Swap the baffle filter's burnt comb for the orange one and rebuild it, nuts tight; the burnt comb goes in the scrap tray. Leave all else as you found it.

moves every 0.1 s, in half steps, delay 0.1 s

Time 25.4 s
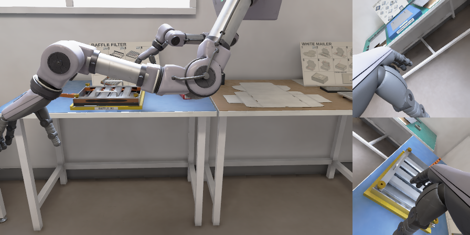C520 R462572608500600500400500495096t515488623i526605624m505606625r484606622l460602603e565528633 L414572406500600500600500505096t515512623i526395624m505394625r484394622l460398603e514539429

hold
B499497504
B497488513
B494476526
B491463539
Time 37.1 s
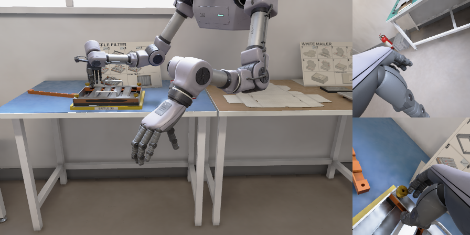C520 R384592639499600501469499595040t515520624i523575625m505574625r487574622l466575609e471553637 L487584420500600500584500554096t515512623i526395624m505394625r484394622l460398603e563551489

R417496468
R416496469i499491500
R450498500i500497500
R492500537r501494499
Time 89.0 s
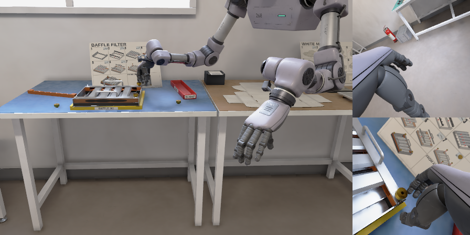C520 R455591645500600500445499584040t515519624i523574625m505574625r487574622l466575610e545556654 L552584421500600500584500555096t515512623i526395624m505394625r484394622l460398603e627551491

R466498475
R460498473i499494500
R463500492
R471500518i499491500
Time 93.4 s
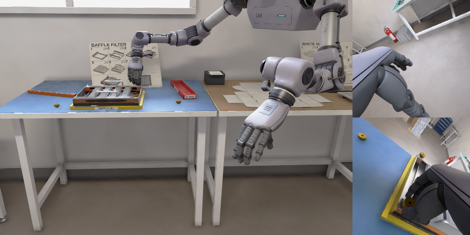C520 R448591645499600499501499400018t516529624i522562625m505561625r488556622l470557610e524531675 L551584421500600500584500554096t515512623i526395624m505394625r484394622l460398603e627551491

hold
hold
R497496500
R497492500
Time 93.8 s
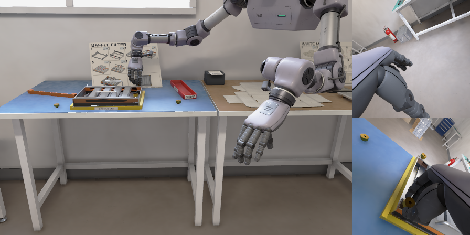C520 R448591645500600500502500400018t515529624i522562626m505562625r488556622l470557610e524531674 L552584421500600500584500554096t515512623i526395624m505394625r484394622l460398603e627551491

R497490500
R497490500
R500494500
hold
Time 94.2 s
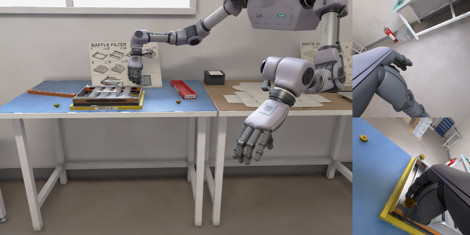C520 R448589645500600500502500400018t514529624i522562626m505562626r488556622l470557610e524530675 L551584421500600500584500554096t515512623i526395624m505394625r484394622l460398603e627551491

hold
R500500500
R500498500
R501486498
R505474496500504500500t502515496
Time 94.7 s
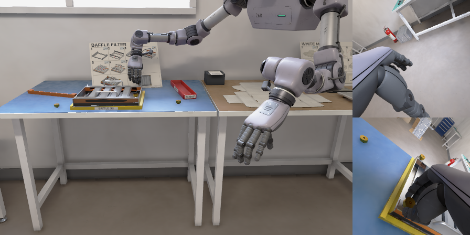C520 R448589645500600500502500400018t514529624i522562626m505562626r488556622l470557610e524530675 L551584421500600500584500554096t515512623i526395624m505394625r484394622l460398603e627551491

R520470480500512500500
R542472461500520500500
R562484444500526500500
R573494432500530500500
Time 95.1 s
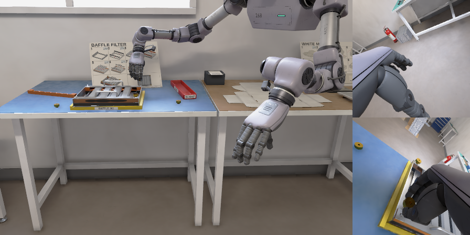C520 R452584641499600500494500400018t514529624i522562626m505562626r488556622l470557610e529527684 L551584421500600500584500554096t515512623i526395624m505394625r484394622l460398603e627551491

R575500426498534499500
R575500426498536499500
R572500431497536500500
R569500432497534500500
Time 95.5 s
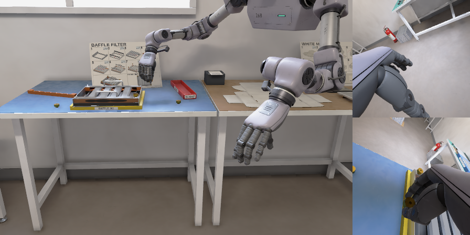C520 R468583626500600501470501404018t514529624i522562626m505562626r488556622l470557610e539524695 L552584421500600500584500554096t515512623i526395624m505394625r484394622l460398603e627551491

R568502433498534499500
R568504433498536499500t503515496
R566508435500536500500
R566514435500536500500
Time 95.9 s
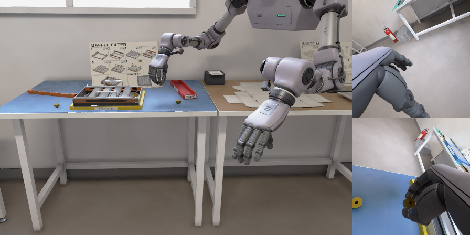C520 R482583612500600500447500415018t515529624i522562626m505562625r488556622l470557610e553540688 L551584421500600500584500555096t515512623i526395624m505394625r484394622l460398603e627551491

R569526432500536500500
R568540433500536500500
R559556444503532500500
R548570456503528500500
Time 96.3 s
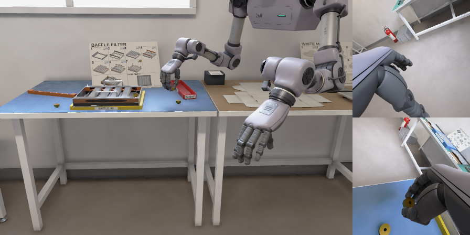C520 R496588598500600499427499432018t516529624i522562626m505562625r488556622l470557610e579563655 L552584421500600500584500555096t515512623i526395624m505394625r484394622l460398603e627551491

R530570473503520500500
R514562488502512501500
R502546497502506501500
R500532500
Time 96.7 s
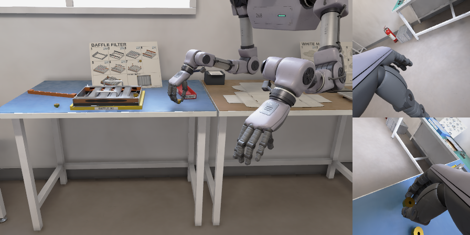C520 R503602591500600500417500445018t516529624i522562626m505562625r488556622l470557610e596564636 L552584421500600500584500555096t515512623i526395624m505394625r484394622l460398603e627551491

R500516500
hold
R500500500
hold
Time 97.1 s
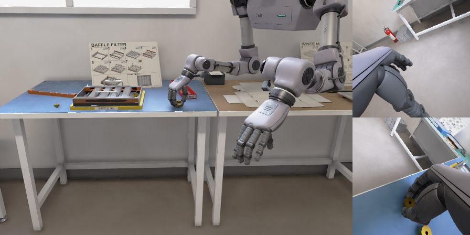C520 R503606591500600500416500446018t516529624i522562626m505562625r488556622l470557610e597564635 L551584421500600500584500554096t515512623i526395624m505394625r484394622l460398603e627551491

Rt501512497i499492497m500496498
Rt500505499i500497499m500498499
Rt500499500i500501500m500501500
Rr500501500l500501500
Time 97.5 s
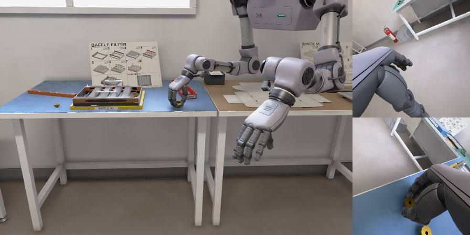C520 R503606591500600500416500446019t516528624i522562626m505562625r488556622l470557610e597564635 L551584421500600500584500554096t515512623i526395624m505394625r484394622l460398603e627551491

Ri500501500m500501500r500502500l500502500
Rt500499500i500501500m500501500r500502500
Rt500498500i500503500m500503500r500503500l499503500
Rt500494500i501507500m500507500r499508500l498507500
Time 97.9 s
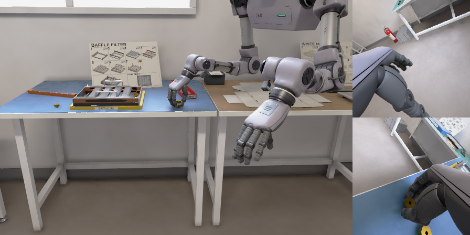C520 R503606591500600500416500446022t516527624i522564626m505563625r488558622l470558610e597564635 L551584421500600500584500554096t515512623i526395624m505394625r484394622l460398603e627551491

Rt500491500i501510500m500510500r499514500l498509500
Rt500494500m500508500r499514500l497513500
Rt500498500
Rl499507500
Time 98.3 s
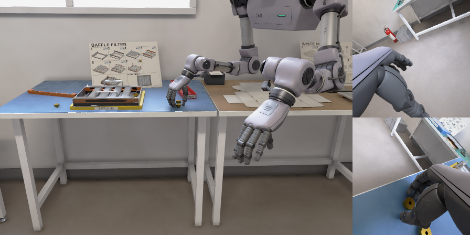C520 R503606591500600500416500446039t515519624i523573626m505573625r487571622l467568610e597564635 L551584421500600500584500554096t515512623i526395624m505394625r484394622l460398603e627551491

hold
hold
hold
R500490500
R500476500
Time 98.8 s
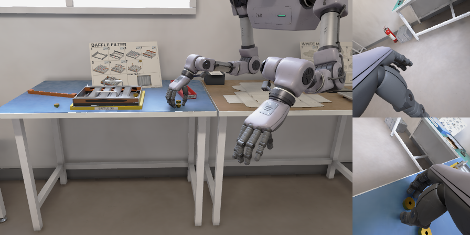C520 R503606591500600500416500446040t516519624i523575626m505574625r487575622l466575610e597564635 L551584421500600500584500554096t515512623i526395624m505394625r484394622l460398603e627551491

R497458500500506500500
R496446502500512500500
R490442503500522500500
R481448506500530500500
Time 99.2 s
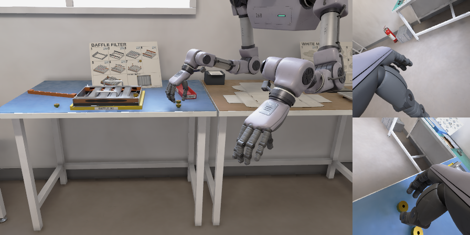C520 R502598592499600500414500449040t516519624i523575626m505574625r487575622l466575610e597564633 L551584421500600500584500554096t515512623i526395624m505394625r484394622l460398603e627551491

R470456510500536500500
R465464514500536500500
R461474516500536500500
R460480517500536500500
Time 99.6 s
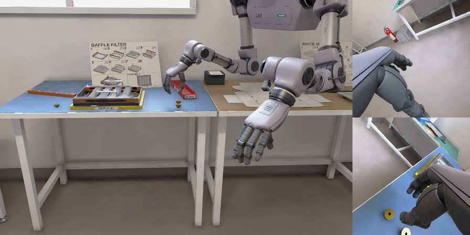C520 R497588594500600500404499471040t516519624i523575626m505574625r487575622l466575610e593565627 L551584421500600500584500554096t515512623i526395624m505394625r484394622l460398603e627551491

R460486517501536498500
R458490516503536500500
R458496516502534501500
R458498516502534501500
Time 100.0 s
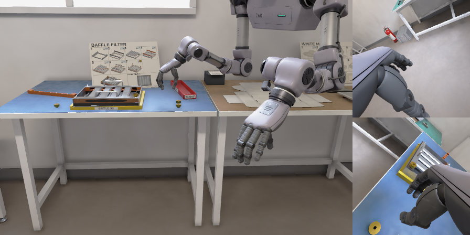C520 R488585597500600500400500498040t516519624i523575626m505574625r487575622l466575610e583566625 L551584421500600500584500554096t515512623i526395624m505394625r484394622l460398603e627551491

R460498517500536500500
R459498514500534500500
R459500512502534501500
R457500510502536501500
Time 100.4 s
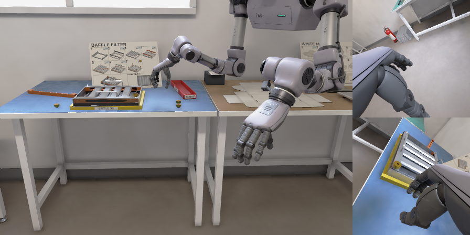C520 R480585601500600500403500523040t516519624i523575626m505574625r487575622l466575610e574566625 L551584421500600500584500554096t515512623i526395624m505394625r484394622l460398603e627551491

R455500506500536500500
R454498505500536500500
R453498500500536500500
R455500494502534501500
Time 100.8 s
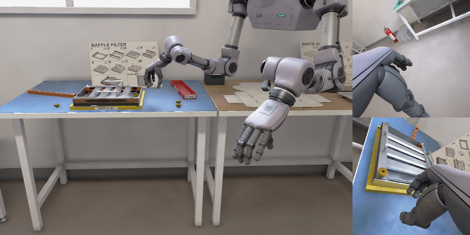C520 R470585603500600500412500548040t516519624i523575626m505574625r487575622l466575610e563564622 L552584421500600500584500555096t515512623i526395624m505394625r484394622l460398603e627551491

R455502486500536500500
R456500479500536500500
R457500470500534500500
R462500461502534501500
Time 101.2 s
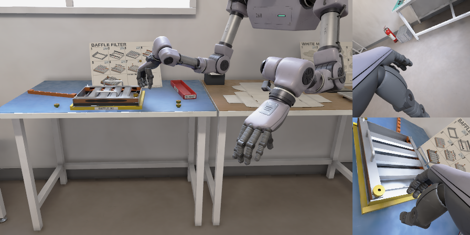C520 R461585600500600500428500569040t516519624i523575626m505574625r487575622l466575610e551559614 L552584421500600500584500555096t515512623i526395624m505394625r484394622l460398603e627551491

R472498461502530501500
R480498467500522500500
R489500482500512500500
hold
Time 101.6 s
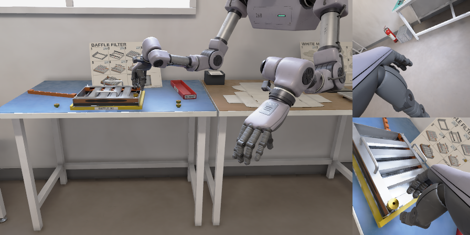C520 R454585593500600500444500583040t516519624i523575626m505574625r487575622l466575610e542552605 L551584421500600500584500555096t515512623i526395624m505394625r484394622l460398603e627551491

hold
R500500500500500500500
hold
R500502500
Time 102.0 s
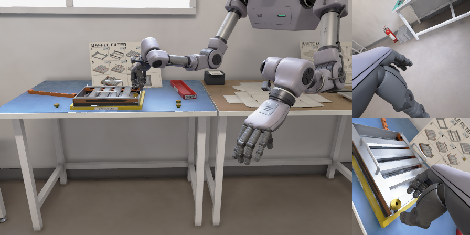C520 R454585592500600500446500584040t516519624i523575626m505574625r487575622l466575610e541552604 L552584421500600500584500554096t515512623i526395624m505394625r484394622l460398603e627551491

R500516500
R500530500
R500534500
R501532498
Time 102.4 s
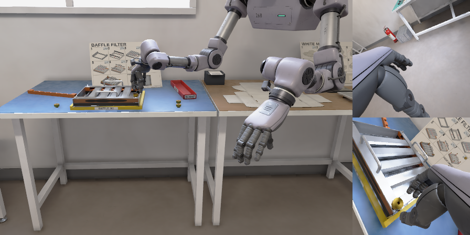C520 R454588592500600500446500584040t516519624i523575626m505574625r487575622l466575610e541552604 L551584421500600500584500554096t515512623i526395624m505394625r484394622l460398603e627551491

R519520484
R534508468
R508502456
R462500454
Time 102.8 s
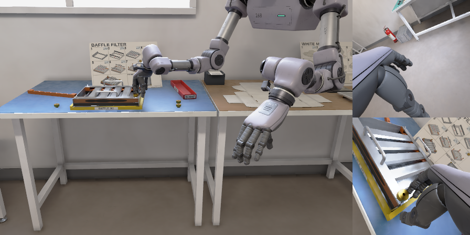C520 R457592589500600500446499584040t516519624i523575626m505574625r487575622l466575610e545553602 L551584421500600500584500554096t515512623i526395624m505394625r484394622l460398603e627551491

R430496447i499493499
R427496448i499488499
R449496484i500496499m500491498
R477498530i500500499m500497499r501491499
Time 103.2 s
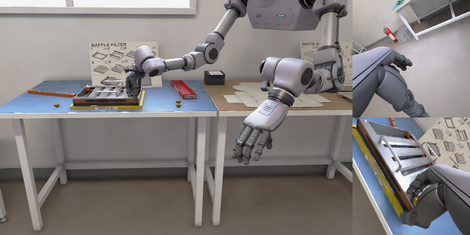C520 R447592581500600501446499584041t516519624i523574625m505577626r486583623l466575610e534543595 L551584422500600500584500554096t515512623i526395624m505394625r484394622l460398603e627551491

R528502566i500502500
R570502567m500501500r500499500
R580502527498500499500
R559500482r500501500
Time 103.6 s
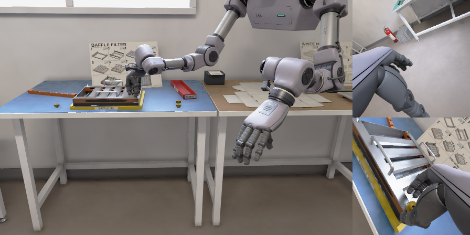C520 R451592590500600500446499584040t516519624i523574625m505574625r487574622l466575610e539550602 L551584421500600500584500554096t515512623i526395624m505394625r484394622l460398603e627551491

R505498456
R458498453
R430496447i499493500
R430496447i499489499m500499500
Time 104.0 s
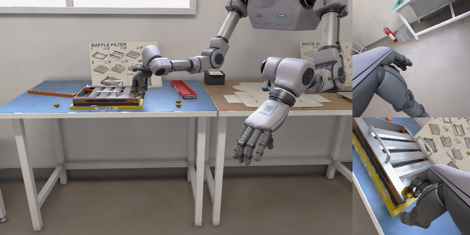C520 R454592586500600501446500584045t516519624i524583626m505575625r487575622l466575610e541550599 L552584422500600500584500554096t515512623i526395624m505394625r484394622l460398603e627551491

R449496484i500496500m500491499
R477498530i500499500m500497500r501491499
R528502563i500502500
R571502566m500501500r500499500
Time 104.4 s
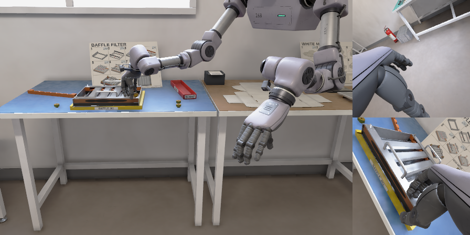C520 R444592582501600500446500584039t516519624i523573625m505574625r487575622l466575610e532542597 L551584420500600500584500555096t515512623i526395624m505394625r484394622l460398603e627551491

R580502527i500501500
R560502483
R508498456
R460498453
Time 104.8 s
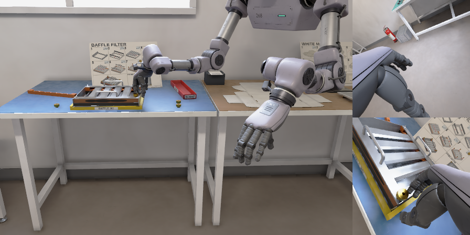C520 R457592589500600500446500584040t516519624i523574625m505575625r487574622l466575610e544553602 L552584421500600500584500555096t515512623i526395624m505394625r484394622l460398603e627551491

R430496447i499493500
R427496448i499489499
R448496483i500496500m500491499
R478498529i500499500r501492499
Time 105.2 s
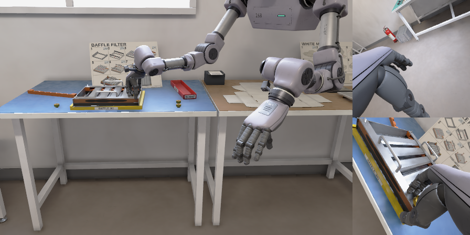C520 R447592581501600501446500584041t516519624i523574625m505577626r486582622l466575610e534543595 L551584422500600500584500554096t515512623i526395624m505394625r484394622l460398603e627551491

R529504562i500501500m500499500
R569502564
R580502527i500501500m500501500
R560500483
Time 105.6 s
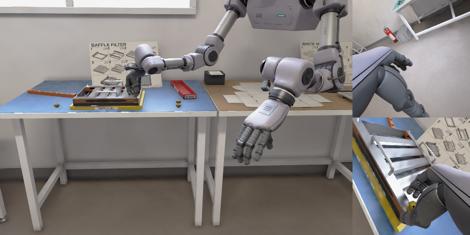C520 R450592590500600500446500584039t516519624i523573625m505574625r487574621l466575610e538550602 L551584421500600500584500554096t515512623i526395624m505394625r484394622l460398603e627551491

R507498458
R459498452r500501500
R430498447
R427496448i499489499
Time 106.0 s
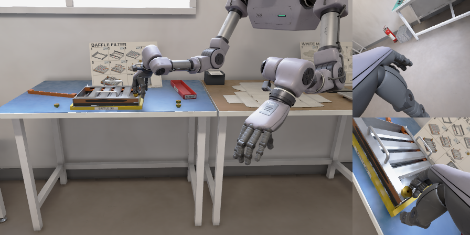C520 R454592586500600501446500584044t516519624i524583626m505575625r487574621l466575610e541550599 L552585422500600500584500554096t515512623i526395624m505394625r484394622l460398603e627551491

R449496482i500496499m500491498
R478498529i500499500m500497499r501492499
R528504563i500501500
R570502567m500501500r500499500
